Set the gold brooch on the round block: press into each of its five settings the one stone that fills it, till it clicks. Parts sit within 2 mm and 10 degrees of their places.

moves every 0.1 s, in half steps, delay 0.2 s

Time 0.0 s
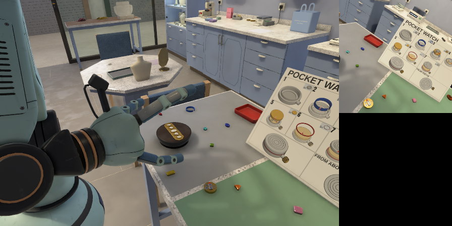C531 R494555340568516571571506430142t500418647i571541647m429541647e428485354

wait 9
R501502501499500501500t500501500i499500500m501500500
R505518509494496508500t500512500i490494500m510494500
R507536517486490515500
R511556528476484521500t500511499i491495499m509495499
R512572532469480528500t500507499i491495499m509495499
R512580529461478529500t500506500i490495500m510495500
R513576521457478527500t500505500i490494500m510494500
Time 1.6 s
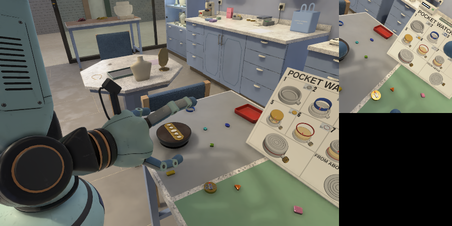C531 R496563344561530574576507435124t500430647i561535647m439535647e429485355

R513570515453478523500t500506500i489494500m511494500
R518566508451478517500t500507500i490494500m510494500
R524558503450476512500t500508500i490494500m510494500
R533552501447474507500t500508500i490494496m510494496
R543544500449474500500t500508500i490494493m510494493
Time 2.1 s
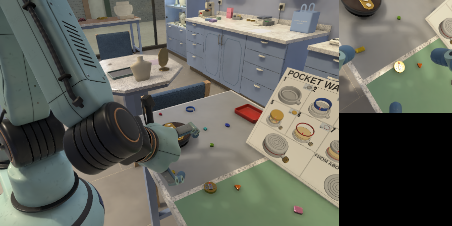C531 R499585350535569563587502450095t500440646i546527647m454527647e432486359

R552536499451474496500t500509500i489494488m511494488
R565528504451472493500t500510499i489494489m511494489
R573522510457470490500t500512494i490494493m510494493
R581520522461466489500t500512490i490494497m510494497
R586522531465464488500t500512488i494497499m506497499
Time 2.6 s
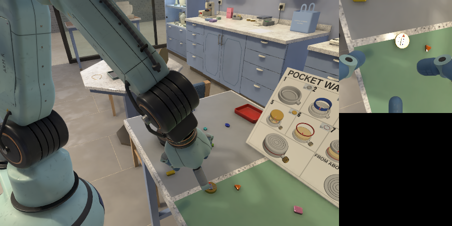C531 R512597349523592531596484477060t500453646i529517636m471517636e436487362

R587530541469464490500t500511492i495497500m505497500
R582542548475464496500t500509495i497498500m503498500
R569560545480466507500t500507498
R553578539485470516500t500505500
R528584523489478523500t500504500
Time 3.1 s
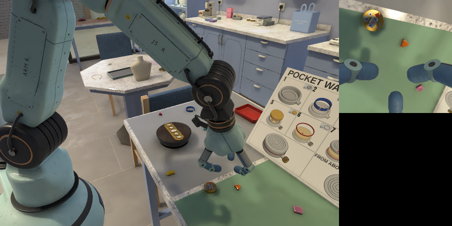C531 R535605358524597508595475517033t500472633i520511633m480511633e452493365

R509580508490484525500i499499499m501499499
R499560499493490519500t500504498i496498497m504498497
R495538497496496514500t500502500i500501500m500501500
R496518498i501501501m499501501
hold
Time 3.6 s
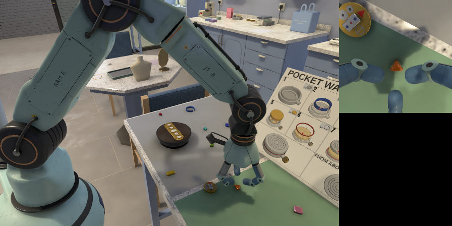C531 R542626363503600500593497537025t500478632i517510632m482510632e473508367

hold
hold
R500502500
R501506501501500501500
R503508503t500501500i499499500m501499500
R505510503500502500500t500502499i498498499m502498499
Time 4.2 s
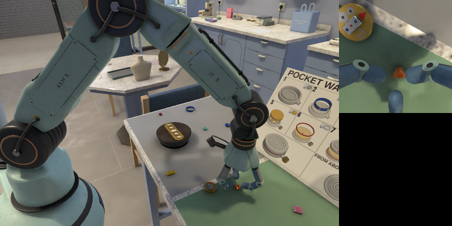C531 R542628363500600500593500538026t500479633i518511633m482511633e475509367

R505510503t500501500i499499500m501499500
R503510500t500502499i498499499m502499499
R500510500t500501500i499499500m501499500
R500510500i498499499m502499499
R500508500t500501500i498499499m502499499
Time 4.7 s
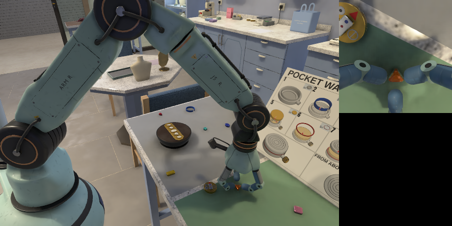C531 R543631363500600500593500537023t500481632i517510632m483510632e477511368

R500506500i499500500m501500500
R500506500i500500501m500500501
R500506500
R500506500t500500501
R500508500
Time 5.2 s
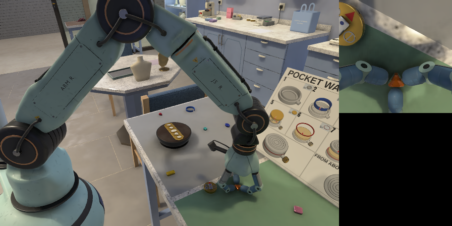C531 R543633363500600500593500537019t500482632i515509632m485509632e478512368

R500500500
hold
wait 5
Rt500505500i496498500m504498500
hold
R500500500t500505500i496498500m504498500
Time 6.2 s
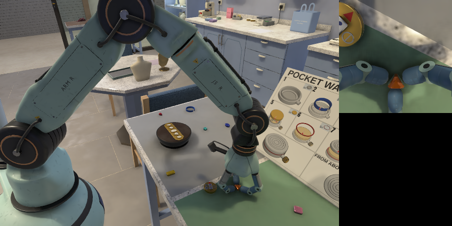C531 R543633364500600500593500537020t500482633i515509633m485509633e478512368

Rt500505500i496498500m504498500
Rt500505500i496497500m504498500
Rt500501499i498499499m502499499
Rt500500498i498499498m502499498
R500500500t500501497i497498496m503498496
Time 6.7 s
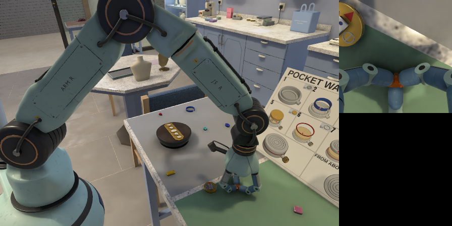C531 R543633363500600500593500537009t500489634i511507634m489507634e478512368

R500494500500502500500i496498497
R499482501500504500500
R497456505500510500500
R491434514500516500500
R475422532500526500500
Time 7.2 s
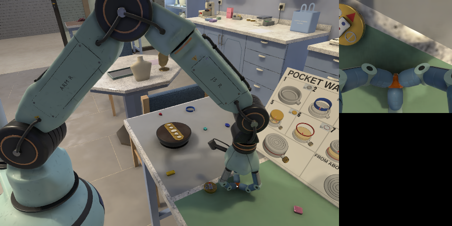C531 R543631364500600500593500536009t500488632i511506632m489506632e477511368

R460422551500534500500
R446440569499540501500
R438464578499542501500
R435482581501544501500
R435494584501544501500
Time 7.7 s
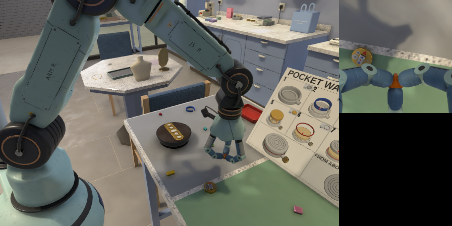C531 R532612377500600500600500505009t500488632i511506632m489506632e463500372

R435502584500544500500
R435506584500542500500
R434508585501540501500
R435512584501538501500
R440510577501532501500
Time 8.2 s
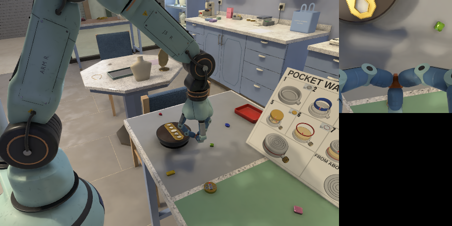C531 R515611400501600499594499465009t500488632i511506632m489506632e450494379

R448508568501524501500
R461504550503516500500
R475502532503510500500
R488500516
hold
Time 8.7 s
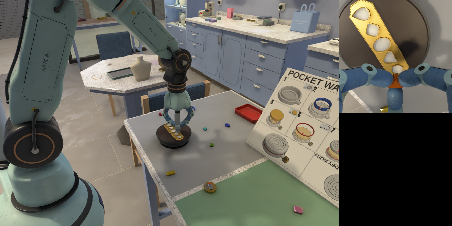C531 R501613418500600500583500444009t500488632i511506632m489506632e445493384

hold
hold
R501510501
R500520503499500501500
R500526503
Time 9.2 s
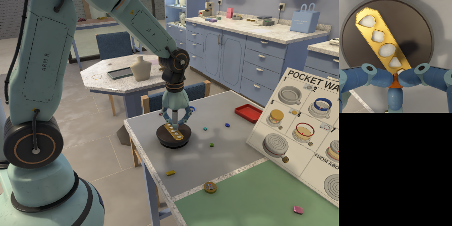C531 R500613420500600501582500443009t500488632i511506632m489506632e444493385

R500530500
R500526500
R500522500
R500514500
R500508500
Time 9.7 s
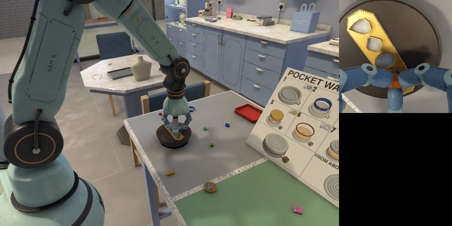C531 R500620420499600500582501443009t500488632i511506632m489506632e448496388

hold
R499502499499502499500
hold
R500500500500500500500
Rt500501500i498498498m502500500
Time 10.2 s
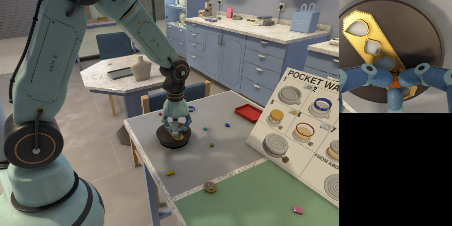C531 R500622420500600500582500442009t500488632i511506632m489506632e449496388

hold
hold
R499502501
Rt500501500i498499499m501499500
Rt500501500i499500500m500499500
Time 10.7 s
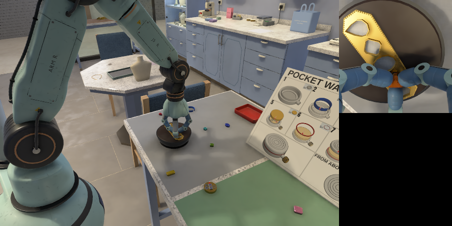C531 R500622420500600500582500442009t500488632i511506632m489506632e449496388

Rt500499500i501501500m499500500
Rt500497500i503501500m497501500
hold
hold
R500500500t500498501
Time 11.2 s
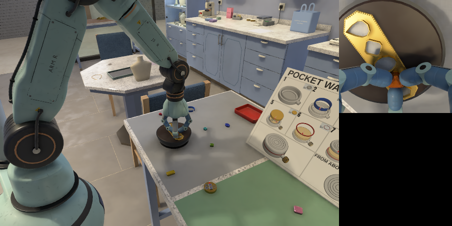C531 R499622420500600500582500442012t500486632i513507632m487507632e449496389

R500494500m499501501
R500490500t500504501i496499501m504499501
R500488500
R500490500t500505500i496498500m504498500
Rt500505500i495497500m505497500
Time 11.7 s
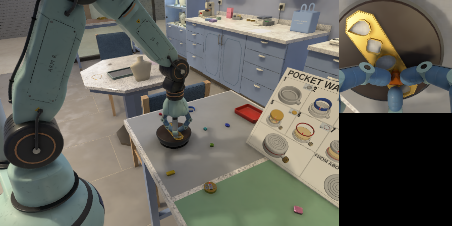C531 R499621420500600500582500442012t500487633i513507633m487507633e448496388

Rt500505500i495497500
R500504500t500505500i495498500m504497500
R500508500t500502500i497499499
R500508500t500502498i497498497m504498497
R500510500t500502498i496498497
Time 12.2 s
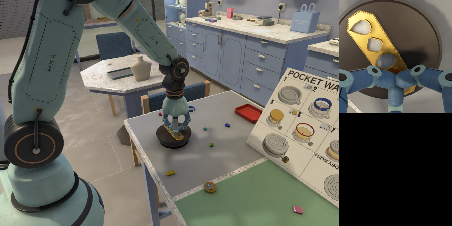C531 R499620420500600500582500442000t500493633i507504633m493505633e448495388

Ri496498498
hold
hold
R504484502503500497500
R512460505508500491500m503498499
R533444513516500475500t500498500i501500499m499500499
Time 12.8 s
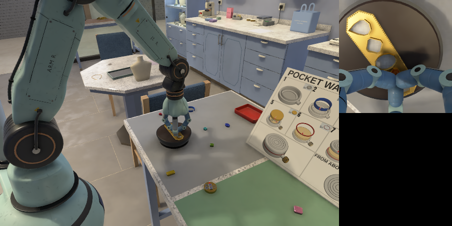C531 R500620420500600500582500442000t500493632i507504633m493504633e448496388

R554444525524502463500t500490501i508504500m493504500
R573458534527502461500t500486500i512507500m488507500
R585476539524500463500t500487500i511507500
R597496543514500474500m492504500
R606508548506502489500i504502500
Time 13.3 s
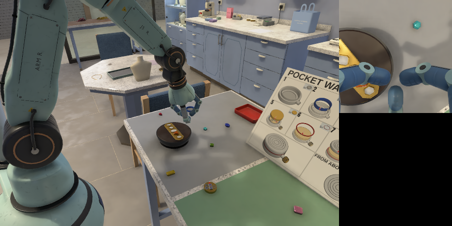C531 R514607427527595518580488440018t500482633i514508633m486509633e440491382

R607524549497502503500
R603536547491502514500
R591548542483502529500
R578554537478502538500
R561562526478500535500
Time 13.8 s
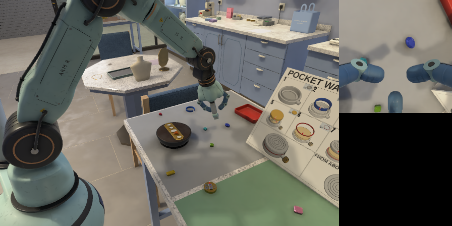C531 R542613439526595516579488439030t500477633i520511633m480511632e459503392

R543564518483500529500
R523554511489502518500
R510538505
R503518500500500500500
R500506500
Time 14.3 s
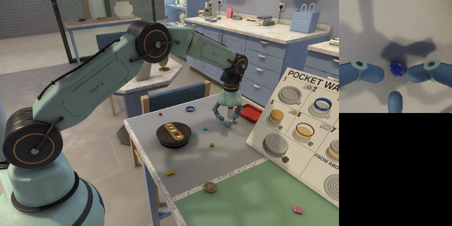C531 R553628444500600500580500440030t500477633i520511633m480511632e482534404

hold
hold
hold
R501504501
R501508501t500501500i499500500
R501510501500502500500t500503499i497499499m503499499
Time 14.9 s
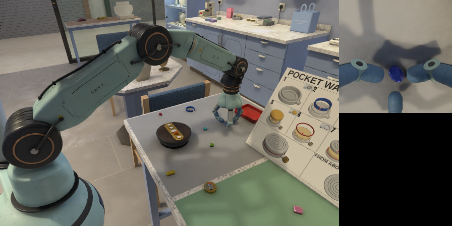C531 R553630444500600500580500440030t500477633i520511633m480511632e483536404

R500508500t500502500i498499500m502499500
R500506500t500502499i498499499m502499499
R500506500t500499500i500499500m500500501
R500508500t500501499i498499499m502499499
R500508500t500501500i498499499
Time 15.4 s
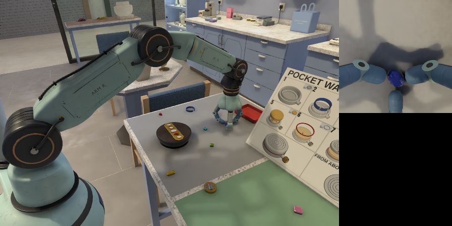C531 R553632444500600500579500439026t500479632i518511632m482510632e483537404

R500508500
R500506500t500500501i501500501m500500501
R500500500
hold
Rt500499501i502501501m499501501
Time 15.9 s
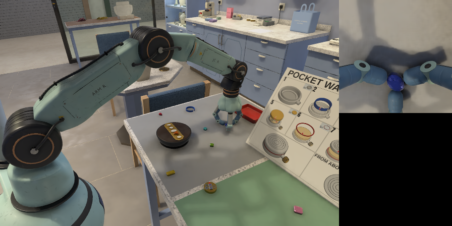C531 R553633445500600500579500439022t500480632i516510631m483510632e484538405

Rt500499501i502501501
Rm499501501
hold
Rt500503501i498499501m502499501
Rt500505500i496498500m504498500
Rm504497500
Rt500504500i495498500m505497500
Rt500500499i499500499m501499499
Ri498499498m502499498
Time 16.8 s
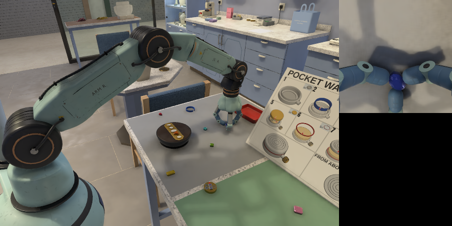C531 R553633445500600500579500439018t500484633i515509633m485509633e483537405

Rt500501498
hold
R500494500500498500500t500502499i497498498m503498498
R500486500500494500500
R496466498500486500500
R490444498500476500500
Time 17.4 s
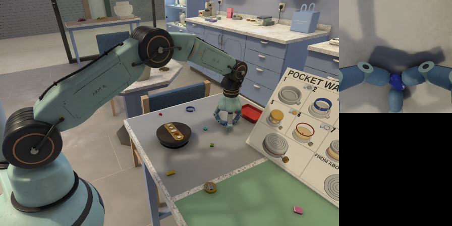C531 R553633444500600500580500440017t500484632i515508632m486508632e483537405

R478428493500462500500
R464428486499452501500
R450438483499446501500
R440454481499444501500
R435470478500444503500
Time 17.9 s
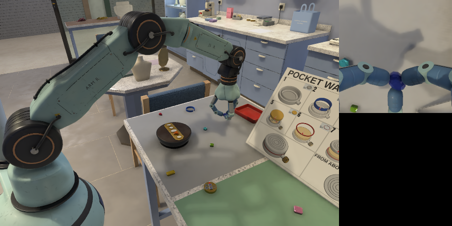C531 R549618443500600500593500464017t500484632i515508632m486508632e477526402

R432484475500444503500
R432494475500444503500
R431498476499442501500
R429502474500444500500
R428506476500444503500
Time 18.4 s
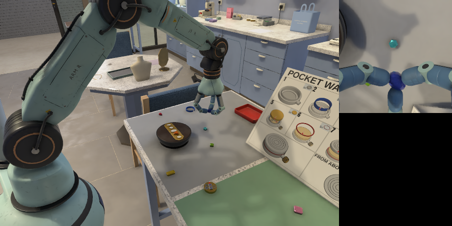C531 R531611437500600500598500517017t500484632i515508632m486508632e464509396

R424508474500444503500
R425510473499446501500
R424510471499452501500
R426508474500460503500t500502499
R442506479501472501500i497498499
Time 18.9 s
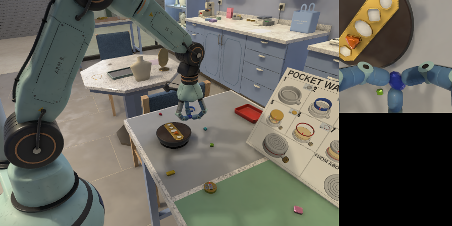C531 R511613430501600500576500565016t500484632i515508632m486508632e452499391

R461502486500482500500
R479500492499490501500
R493500498
hold
hold
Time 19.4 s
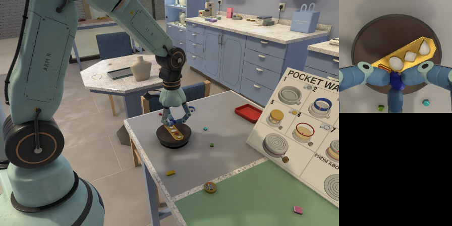C531 R497614425501600500558500582016t500484632i515508632m486508632e444493387

R500508500
R500518500501502501500
R501526501
R503528500
R500524500
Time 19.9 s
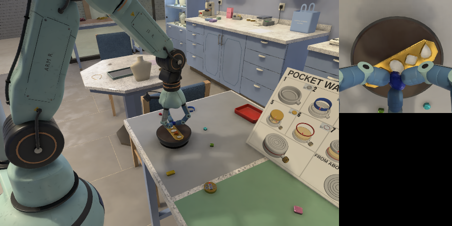C531 R497615425500600500557500582016t500484632i515508632m486508632e445494388

R500518500
R500512500
R500508500
R500504500
hold
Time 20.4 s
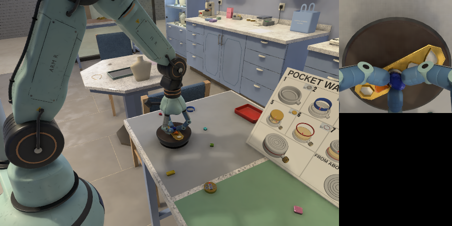C531 R497622425499600500558500581016t500484632i515508632m486508632e448496390

hold
Rt500501499i498499499m502499499
Rt500499500i499500500m501500500
Rt500498500i502501500m498501500
Rt500498500
Ri502501500m498501500
Rt500499500
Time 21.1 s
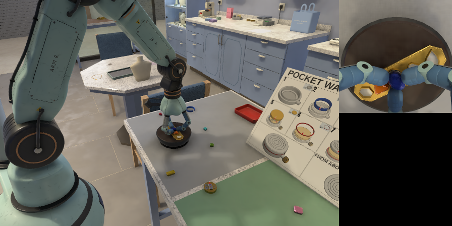C531 R497622425499600500558500581018t500483632i515508632m486508632e448497390

R500498500
R500492500
R499488501t500505501i496499501m504498501
R500490503
R500494503i496498500m504498500
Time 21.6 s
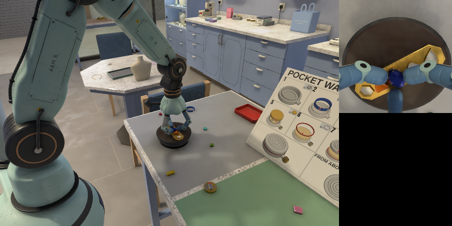C531 R497621425499600500558500581021t500481632i517509632m484509632e448496390

Rt500504500i495497500m505498500
Rt500504500i495497500m505497500
R500504500t500505500
R500508500t500505500i495497500m505497500
R500508500t500505500i495497500m505497500
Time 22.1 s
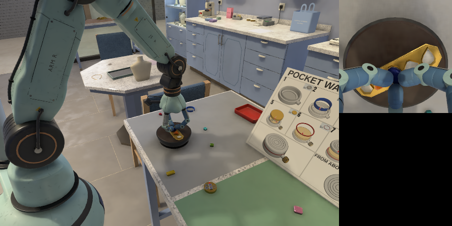C531 R497620425499600500558500581008t500488633i511506633m490506633e447496389

R500508500t500505500i499500500
Rt500501499i497499498m502499498
hold
hold
hold
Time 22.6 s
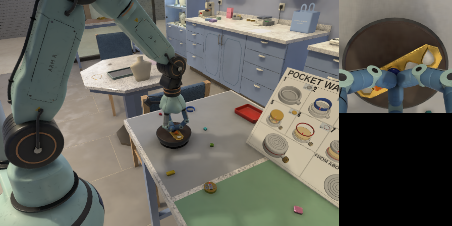C531 R497620425500600500558500581001t500493633i508505633m493504633e448496390

R506486495505498493500
R515466492511498485500
R528454486517498471500t500497500i501501500m499501500
R542458481524498460500t500491501i507504500m493504500
R561468475524496458500t500488501i510506500m490506500
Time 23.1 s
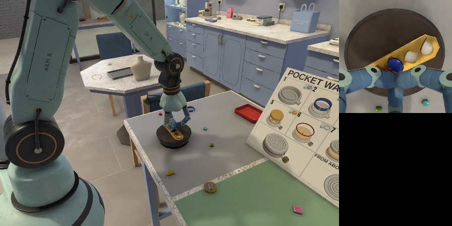C531 R500616425508600506557491582000t500492632i507504632m493504632e444494387

R575484471517496461500t500490500
R590508469503496479500m494503501
R593530469490496498500
R581544477480496520500
R559552482475496538500i501500500
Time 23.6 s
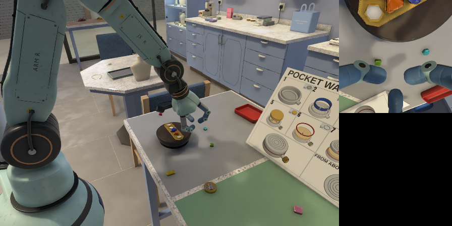C531 R520612417535592519547466581024t500480633i517510632m483510632e441491380

R539556487478498541500
R526554493481498536500
R514546498489498523500
R506536500495500512500
R500518500
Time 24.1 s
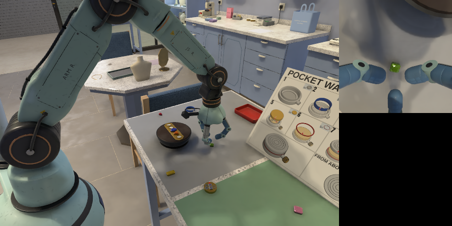C531 R532626413503600501550497586025t500479632i518510632m482510633e466506388

hold
R500500500
hold
hold
R500504500
R499510501500498500500m501500500
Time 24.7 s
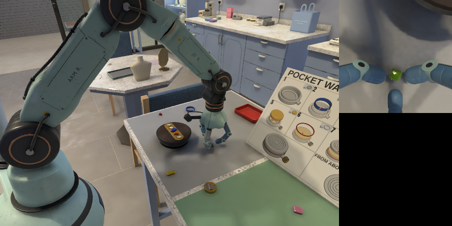C531 R532630413500600500550500586025t500479632i518510632m482510633e470511389

R497512503t500502499i498499499m503499498
R499510501500498500500t500503500i498499500m502499500
R500508500t500502500i498499499m502499499
R500508500i498499499m502499499
R500508500i499499500
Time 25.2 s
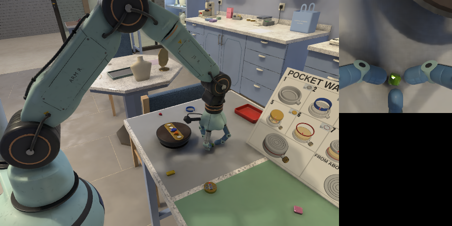C531 R532632413500600500549500587022t500481632i517510632m484509632e471512390

R500508500t500501499i498499499
R499506499t500501500i500500501m499501501
R500500500t500500501
hold
hold
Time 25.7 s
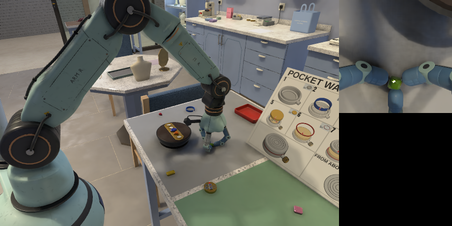C531 R532634413500600500549500587018t500482631i515509631m486509631e472512390

Rm499500501
Ri501500501
hold
Rt500502501i499499501m501499501
Rt500505500i496498500m504498500
hold
Rt500505500i495498500m504497500
Rt500500499i499500500m501499500
Rt500501498i498499498m502499498
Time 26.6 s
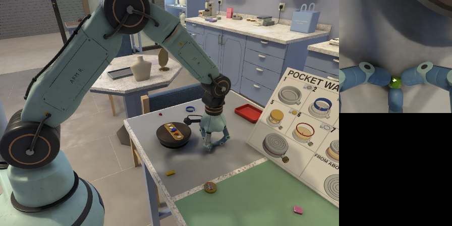C531 R532633413500600500549500587014t500486633i513507633m487508633e472512390

Rt500500498
Rt500501499
R497496500t500502499i497498498m503498498
R497488500
R499466501
